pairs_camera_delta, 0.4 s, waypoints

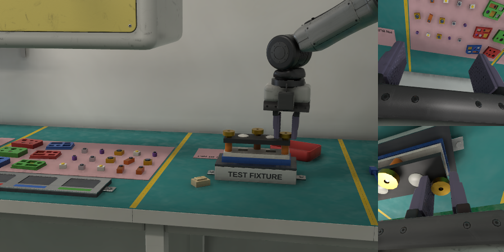R 210 13 1116, 0 97 22, 97 6 -25, 26. L -188 -186 1146, 0 97 22, -98 -4 18, 94. Base. Camera 369, 0 -97 -22

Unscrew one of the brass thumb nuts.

R: position x=+0 y=+0 z=+0 rotation rx=+0.0 ry=-35.1 rz=-8.0 grip=+11 | L: position x=-7 y=+0 z=+1
